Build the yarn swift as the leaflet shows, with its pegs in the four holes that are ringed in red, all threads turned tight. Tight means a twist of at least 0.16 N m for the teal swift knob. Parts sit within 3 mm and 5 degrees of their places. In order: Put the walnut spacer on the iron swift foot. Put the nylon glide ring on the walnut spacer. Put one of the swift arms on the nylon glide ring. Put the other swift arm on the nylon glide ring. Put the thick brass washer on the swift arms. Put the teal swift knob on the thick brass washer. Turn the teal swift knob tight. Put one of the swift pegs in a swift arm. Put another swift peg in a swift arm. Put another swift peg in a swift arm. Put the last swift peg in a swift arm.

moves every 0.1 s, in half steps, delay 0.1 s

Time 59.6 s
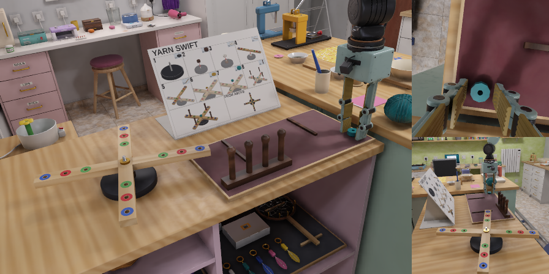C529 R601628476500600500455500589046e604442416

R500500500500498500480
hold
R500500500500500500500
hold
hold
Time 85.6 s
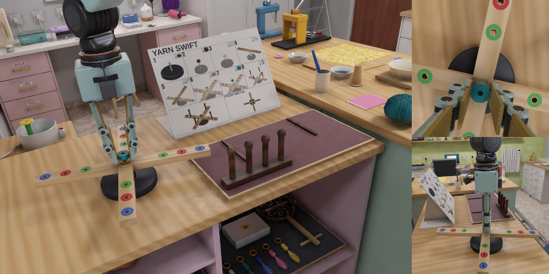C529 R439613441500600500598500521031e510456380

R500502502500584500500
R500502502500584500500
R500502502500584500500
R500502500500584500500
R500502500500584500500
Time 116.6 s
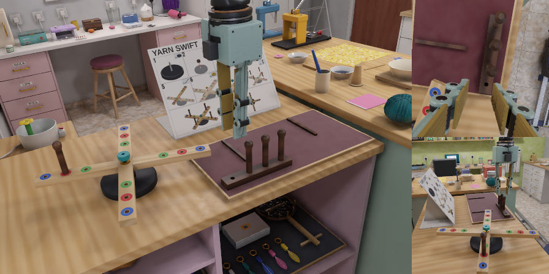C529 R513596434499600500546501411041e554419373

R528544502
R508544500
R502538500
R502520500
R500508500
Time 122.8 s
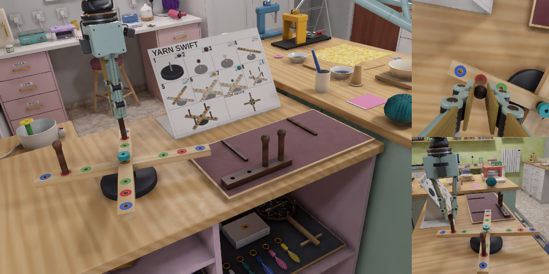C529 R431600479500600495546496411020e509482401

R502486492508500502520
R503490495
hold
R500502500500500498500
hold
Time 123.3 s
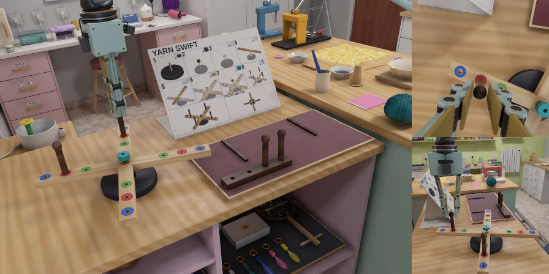C529 R432597478499600500546501411033e511474397

hold
R500498500
R500482498
R502464499
R515450495
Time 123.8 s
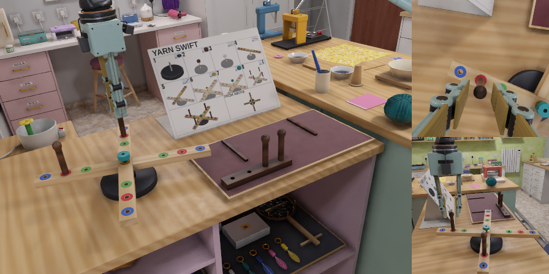C529 R432596477499600501546501411040e510474397

R531450489
R559468477498500500500
R581490470
R596506465
R599506462
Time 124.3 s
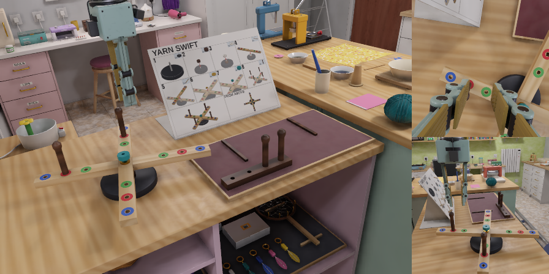C529 R443588473499600501546501411040e519459392

R600508460
R602510460
R602508460
R602508460
R601510462
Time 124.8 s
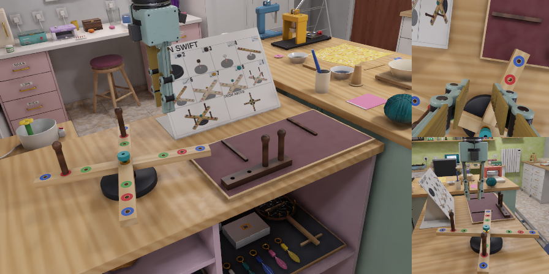C529 R470590463498600502546502411040e534440386

R601510462
R599510462
R599510462497500495500
R601510462
R601508464
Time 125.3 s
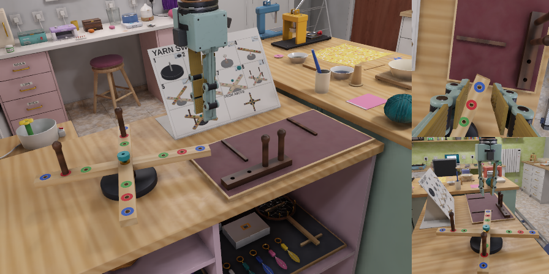C529 R497593452498600501546502411040e548427381

R601508462
R597510463
R590516466
R577522471
R552534481
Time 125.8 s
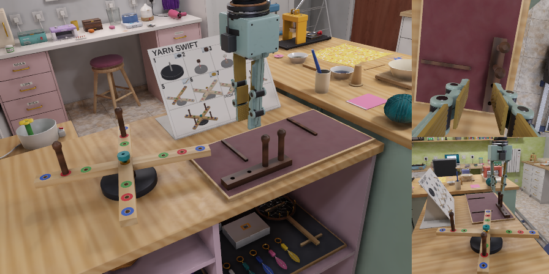C529 R523596442498600501546502411040e562419378

R527544490
R509546498
R504538499
R500520500
hold
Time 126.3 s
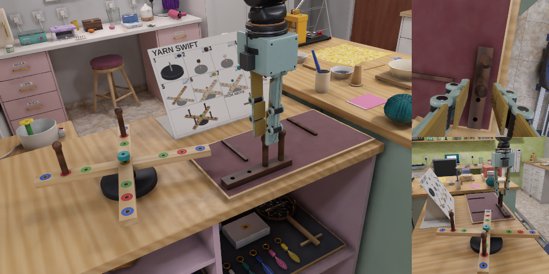C529 R530606439499600500546500411040e562422383

R500500500
hold
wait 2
R499500498
R499500498500500500470
hold
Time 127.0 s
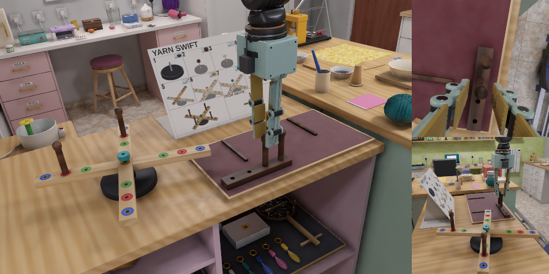C529 R530607439500600500546500411040e561423383

hold
hold
hold
hold
R500498498
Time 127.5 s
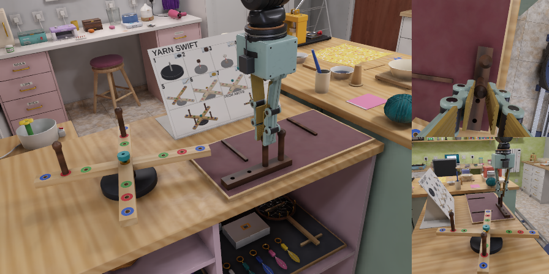C529 R530607439500600500546500411020e561423383

R500480498
R498460500
R489440495
R472434489
R442450476
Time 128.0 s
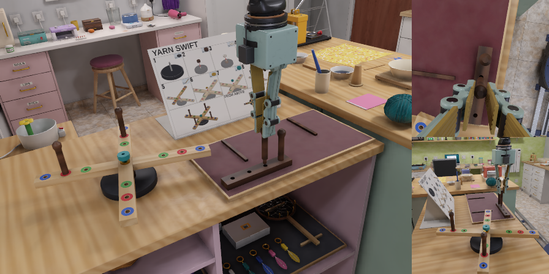C529 R529599439499600501546501411020e564419378

R416474466
R399492458
R394494455
R392494454
R394496455
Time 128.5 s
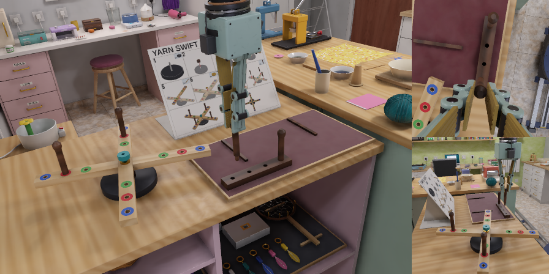C529 R508591429502600501546500411020e553417368

R394494455
R393494457
R391494456
R394494455
R394494455
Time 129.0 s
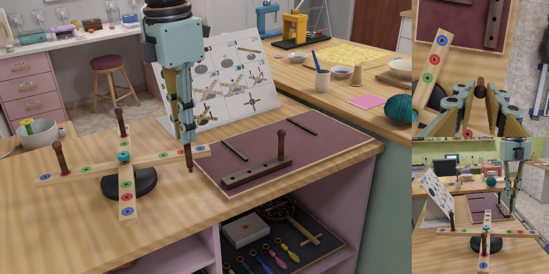C529 R480589418502600501546500411020e539420361

R394496455
R395498457
R402502461
R429512471
R457522482
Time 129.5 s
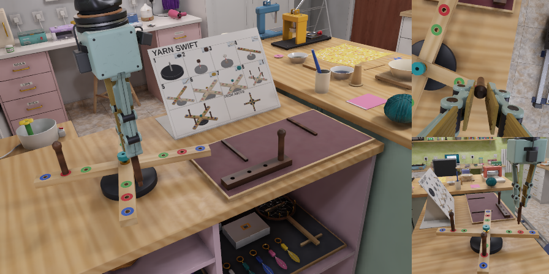C529 R453588406502600501546500411020e524426354

R481518492
hold
hold
hold
hold
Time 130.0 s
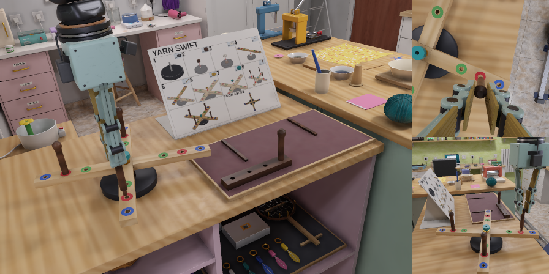C529 R447591404500600500546500411020e521428354

hold
R501506502
R501512502
R501516502502500500500
R502516499
R501518496506500501500
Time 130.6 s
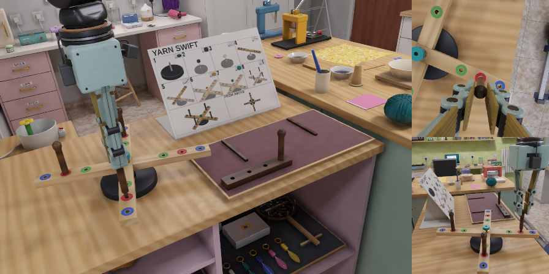C529 R447593404500600500546500411020e520429355

R502520492508500502500
R502520492508500502500
R501522494506500501500
R499522498
R500520500
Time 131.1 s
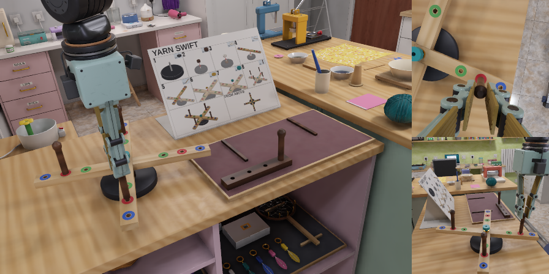C529 R448598403498600506546507411020e519429353

R500520500500500500500
R502518500
hold
hold
R500504502499500498500
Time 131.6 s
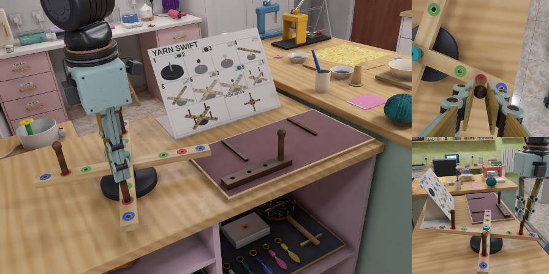C529 R447600402498600507546507411020e518430353

R499496504497500497500
R499490506492500498500
R498488508492500498520
R499492506494500499500
hold
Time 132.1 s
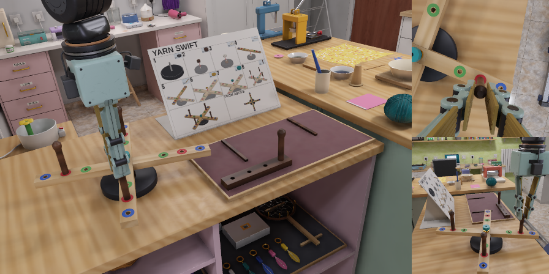C529 R447598404500600502546502411020e518431355

hold
hold
hold
R500496500
R500478500
